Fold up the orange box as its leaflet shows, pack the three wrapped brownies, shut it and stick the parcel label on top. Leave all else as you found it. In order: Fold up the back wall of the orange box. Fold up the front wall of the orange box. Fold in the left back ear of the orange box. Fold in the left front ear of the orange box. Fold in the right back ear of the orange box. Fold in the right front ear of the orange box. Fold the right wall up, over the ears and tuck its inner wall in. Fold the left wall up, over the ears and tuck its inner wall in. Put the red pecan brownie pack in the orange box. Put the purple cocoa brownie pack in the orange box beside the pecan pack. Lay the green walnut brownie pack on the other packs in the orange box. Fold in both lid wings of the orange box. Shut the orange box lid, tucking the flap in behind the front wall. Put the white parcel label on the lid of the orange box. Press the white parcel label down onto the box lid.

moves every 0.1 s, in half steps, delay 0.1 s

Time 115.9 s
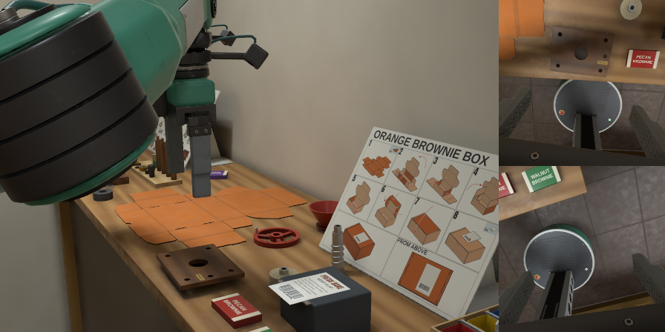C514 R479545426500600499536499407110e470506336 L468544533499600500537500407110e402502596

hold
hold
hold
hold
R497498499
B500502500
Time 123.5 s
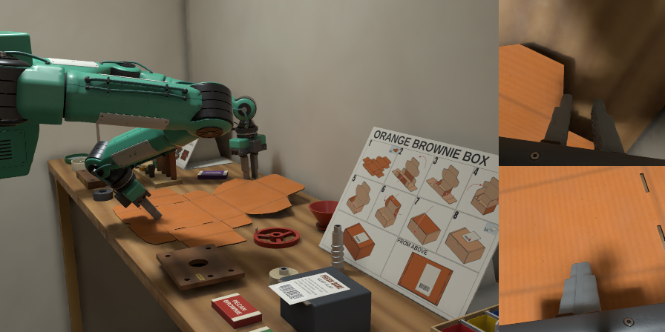C514 R437624620554579528547500412000e475544556 L495618691507600494575499567022e401540694

L450436469481518493500
L443444462481520496500
L438454458483522500500
L432468457485524503500e456486535
L426482456487524506500
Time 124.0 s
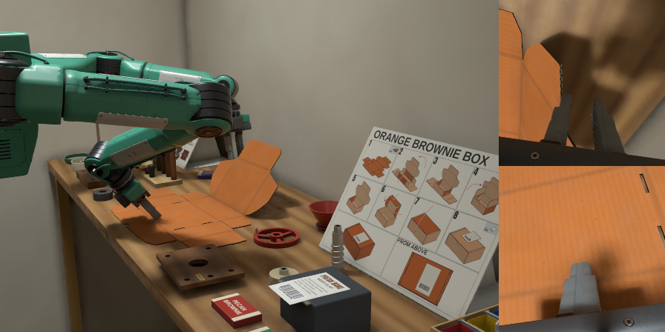C514 R436624620554579528547500411000e475544556 L482600684511596476584503554023e384533711

L419500456489520512500
L426514463490514517517
L477518491490506521500
L536516524492500524537
L567504539494496523500
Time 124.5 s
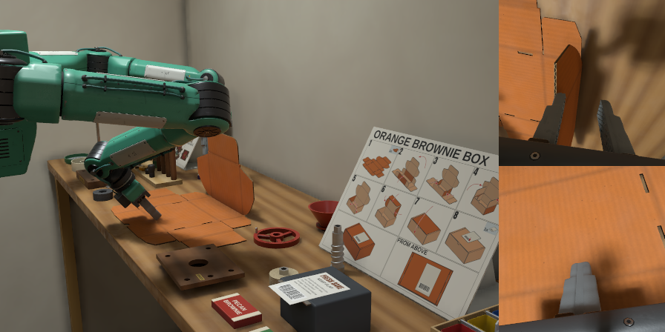C514 R436624620554579529546500411000e475544556 L469597676499594466589516543040e380533714

L569492538496492522500
L558486528498492518504
L535504512501504509500
L514520500502514499500
L502518499502512496500
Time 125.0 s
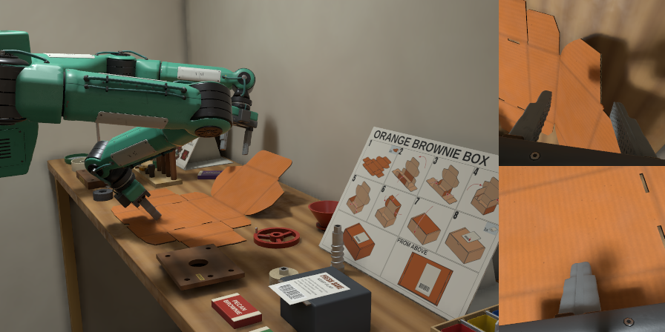C514 R436624620554579528546500411000e475544556 L484598684484591463584532543066e401536694

hold
hold
L505522511502492499500
L508546519502488496496
L494554509502490496500
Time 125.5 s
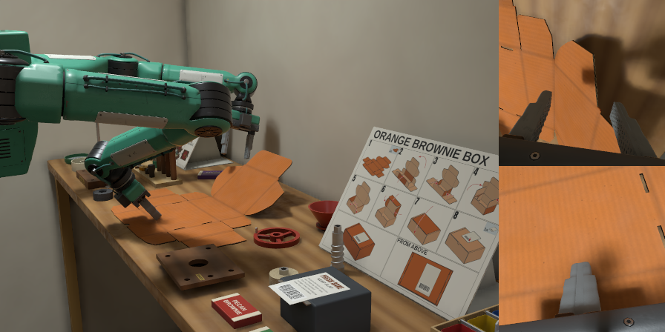C514 R436624620554579528546500411000e475544556 L485601685485592464585530542066e402537694

L474542491502496499486
L457534479499500503500
L452524475498500504476
L459506479496500505500
L468492481494500509481
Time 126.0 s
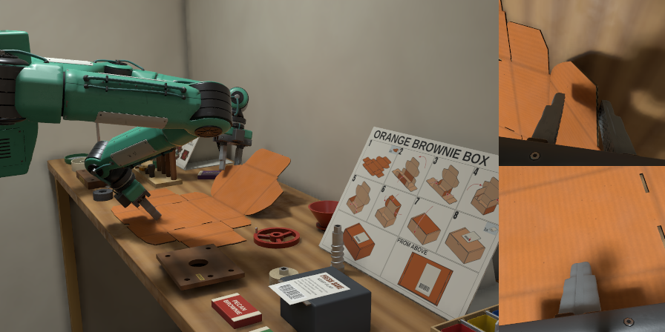C514 R436624620554579528546500411000e475544556 L477611682486592463583530546024e393541703

L478482486493500512500
L482486488493500512500
L490492492
hold
hold
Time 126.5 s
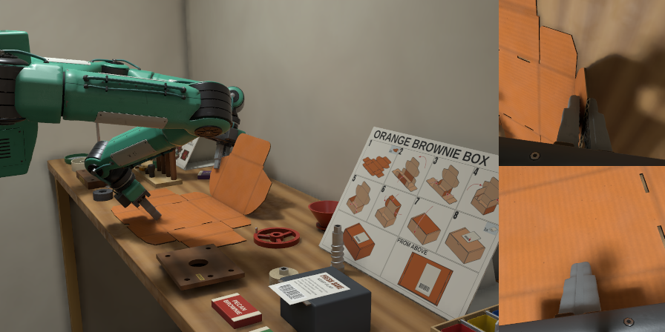C514 R436624620554579528546500411000e475544556 L472608679479589459581539544006e392541703

hold
hold
R500500500500500500500 L500500500
hold
hold
hold
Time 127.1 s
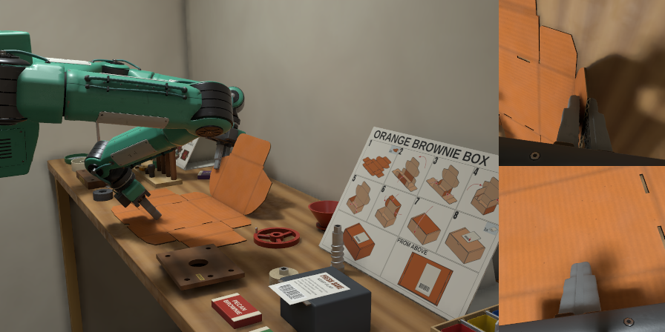C514 R437624621554579528546500411000e475543557 L472609680479589459581539544006e392541704

hold
hold
R498512497 L498500497500500500495
R495522496 L498500497500498500500
hold
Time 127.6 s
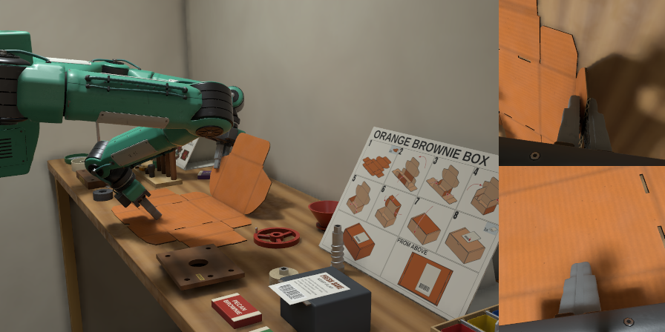C514 R437624621555579529546500411000e475544557 L471608679479589459581540544002e392540704

hold
hold
hold
hold
L491482494507498488500
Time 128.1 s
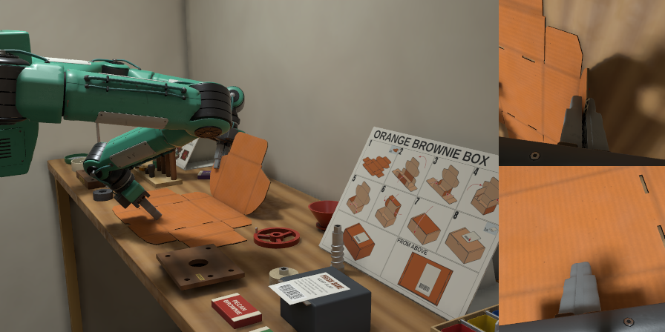C514 R437624621556578529546500411000e475544557 L471608679478588459580541544002e392541703

L479458487513498479500
R494524495 L465434480515500473500
L454428475515500473500
L442432467513502477500
R497524495 L431444459511502481500
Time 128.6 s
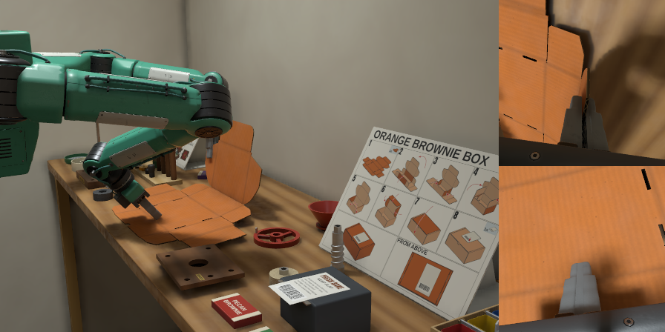C514 R436623621556578529546500411000e475544557 L464595675500596470585516550002e373530718

L416460448513504479500
L406478440513504479500
L404498440515504475500
L407516442516504474500e440500522
L412534446515502475500e452510515
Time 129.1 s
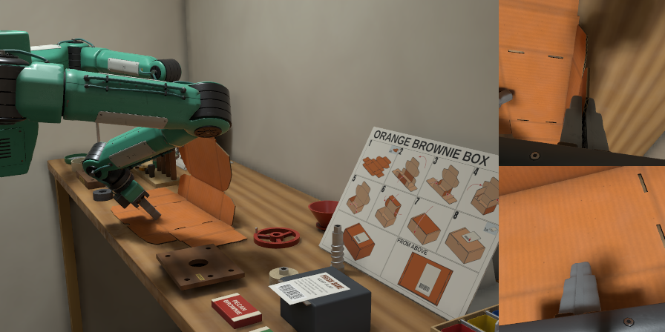C514 R436624621556578529546500411000e475544557 L443588664526595485586484549002e353525727

L421554452514502478500
L437566461513502479500
L457570471513502479500
L474560484512500482500
L485554488507500488500
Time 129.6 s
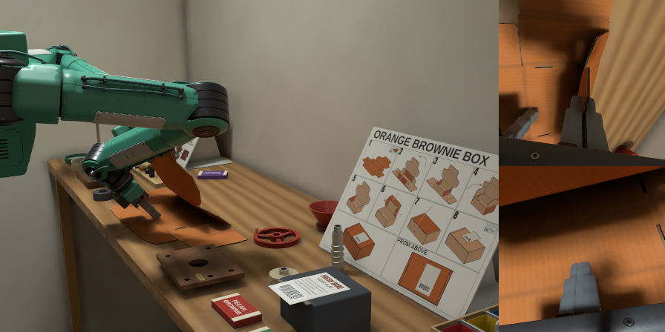C514 R436624620556577529546500411000e475544557 L426596654547588497580459545002e346532728

hold
L509532503495502511500
L525514512490502521500
L538496520486502526500
L546484525486500526500
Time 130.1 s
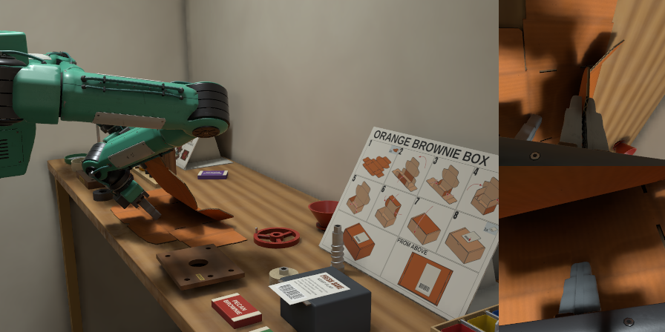C514 R436624620556577529546500411000e475544557 L424597653548588497579459544002e345532728

L548476525489498522500
L555476528489498522500e534470494
L559480530487498523500
L563482532488496525500
R499520496 L562488531488496525510
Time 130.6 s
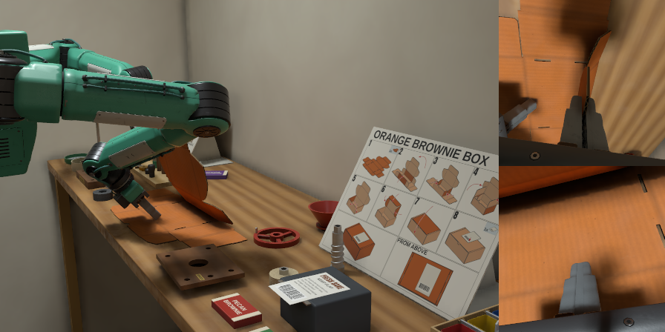C514 R436624620556578529546500411000e475544557 L436589659524596483587487547002e353525727

R499508496 L557496527489498522506
R502492496 L549502522490500521510
R513480491496496512500 L542496522492500520500
R524472486495494518500 L541488521491500518518
R531470481497492521500 L546476522492498513500
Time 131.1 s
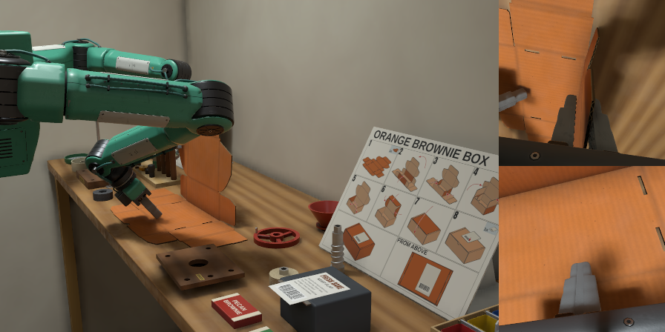C514 R437622620552581528547500412000e476542555 L448588666505596474587509548013e363525723

R531470481497492521500 L551464526496498505504
R533470478495494521500 L542444522505500494500e521468488
R532468476496496519500 L527432515509500484500
R533468473496496519500 L511450505508500487500
R534468472496496519500
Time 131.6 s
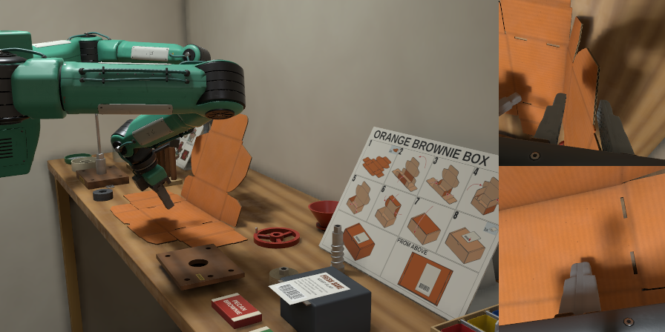C514 R446614614533590527552507415000e483528532 L460576673506596473587508549035e369519720

R540468473495498525500
R540472473493498529500
R526480482495498521500
hold
L497498499
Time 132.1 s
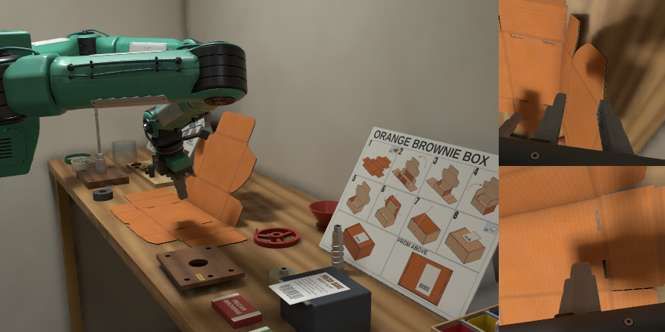C514 R455607609514596524551514415000e483521518 L460575672506596474587507549035e369519720

hold
hold
hold
R498500497 L498498497
R497500495 L497498495
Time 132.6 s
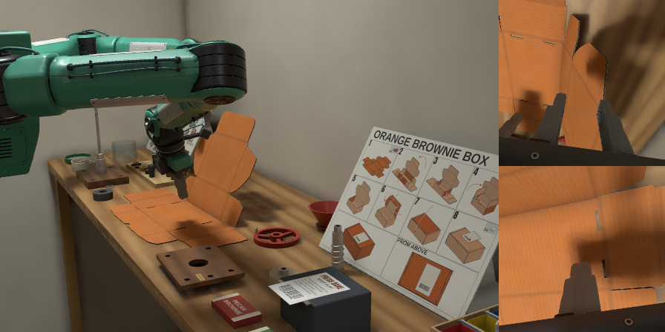C514 R455607609514596524551513415000e483521518 L460575672506596474587507549035e369519720

hold
hold
hold
R498508526511498517500 L470504484502504499496
R498516554521494534500 L437510468506508498491
R500522575530492547500 L414514455509510499500
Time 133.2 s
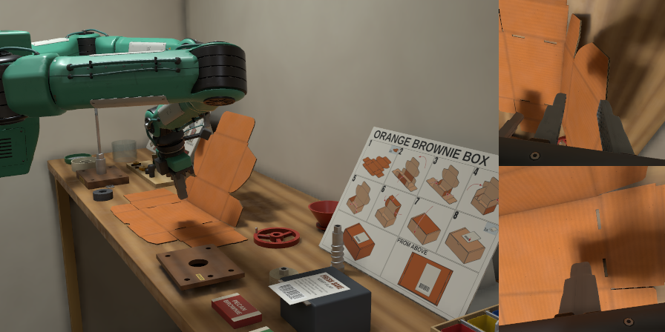C514 R454608611510596526551518416000e483523517 L458575671506597475588507548032e368519720

R502526581535492551500 L404514447509510499494
R504546567532494544500 L397516444509512499500e460496515
R504564545522496529500 L397518441509512499494e466492511
R500560522512498514500 L407524435509512499500
R497542507 L418534425508512502495
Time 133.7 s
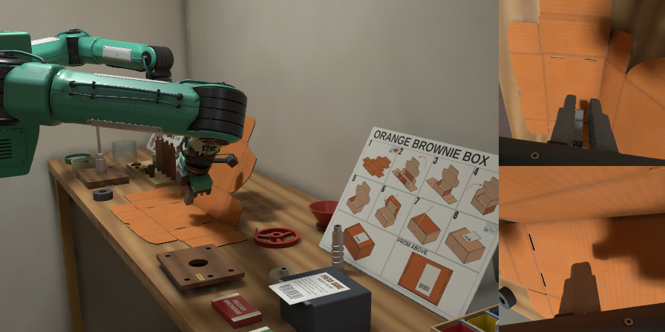C514 R455620629471583548542556429000e482545516 L430580656506598483592501538014e356518725

R497530499 L430542415508512502500
R498528497 L440550408508512502500
R501520497 L446552406510512500500
L450554408510512500491
L459562412508510502500
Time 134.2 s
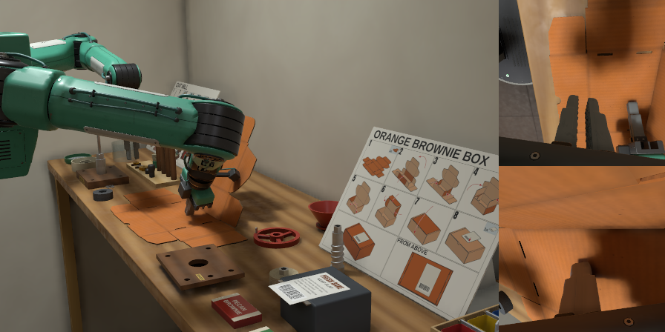C514 R455624629471581550542558430000e481548516 L413592634504599491596498528000e372523719

L467572416508508504500
L480584424508504504500e592554433
L492592435508502504500e581558431
L497594453507502503500
L499588474504500502500
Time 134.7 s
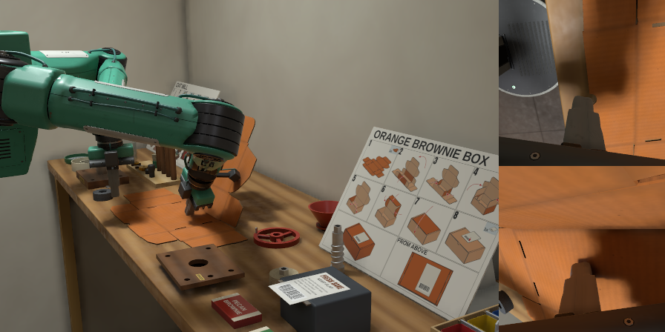C514 R455624629470581550541559430000e481547516 L407613614501600499597500523000e393537702

R499518498 L499566491
L499544498
L498524501
L498516501
hold
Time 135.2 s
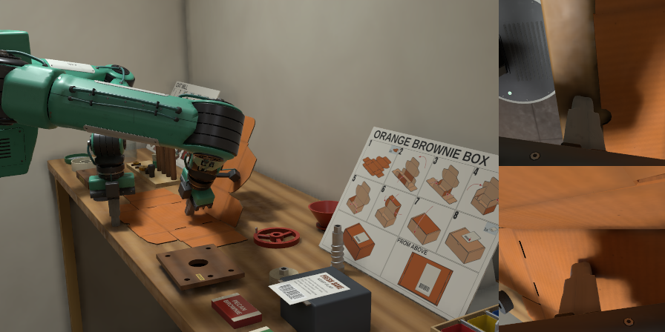C514 R455624629471581550541558430000e481547516 L407626612500600500597500523000e394545700

hold
L505506504
R499520498 L512502507
L517500510
L521500513
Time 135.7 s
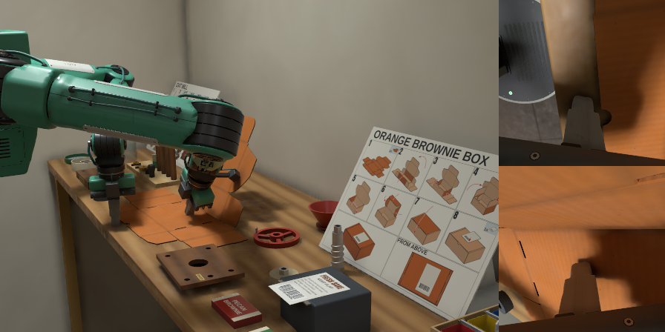C514 R455624629471581551542559430000e481547516 L408626613500600500597500523000e394544700

L516496509
L510490508
R498520497 L509482506
L511474505
L512468507
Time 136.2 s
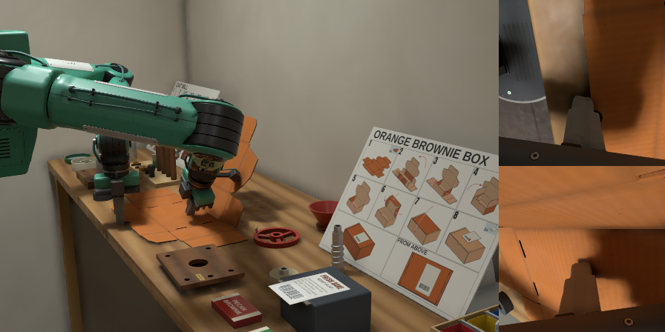C514 R455624629471581551541559430000e481547516 L410625614499600499597501523000e394542701

L516462509e500466507
L519458511
L526456514
L532458519
L540462524
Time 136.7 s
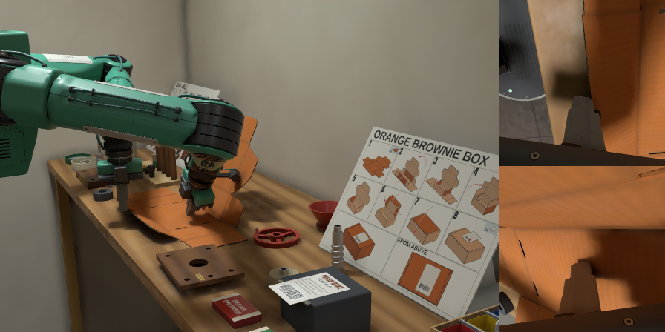C514 R455624629471581551541559430000e481547516 L413616616499600499597501523000e393536703

L545468527499500496500
L549478530497500495500
L554490533494500495500
L555500535490500492500
L551510533485500488500
